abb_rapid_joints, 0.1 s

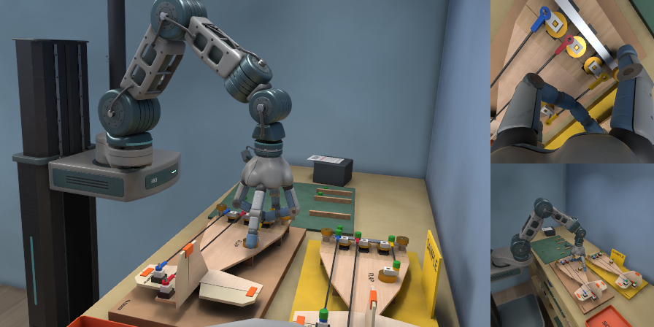R joints 47 -38 26 107 -1 47 -12, 550 -177 874, 0 1 -100, 100 6 0, 0, tips 0 -7 127, 105 0 152, 0 8 127, -105 0 152. Torso joints 576. Base. Camera 848 -1126 1254, -34 91 -24, 93 35 4
MoveAbsJ [47.2,-38.2,26.3,107.1,-0.9,46.6,-11.8], vmax, fine, tool0;
g_MoveTo 0.0;
Set_thumb [0.0,-6.9,127.5];
Set_index [104.8,0.0,152.0];
Set_middle [0.0,7.7,127.4];
Set_ring [-105.2,0.0,151.8];
Set_torso [575.7];
Set_base [0.0,0.0,0.0];

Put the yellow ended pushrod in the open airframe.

MoveAbsJ [47.2,-38.1,27.4,107.4,-1.1,45.3,-11.7], vmax, fine, tool0;
Set_thumb [0.0,-5.9,126.1];
Set_index [104.4,0.0,152.2];
Set_middle [0.0,5.5,125.4];
Set_ring [-105.5,0.0,151.6];
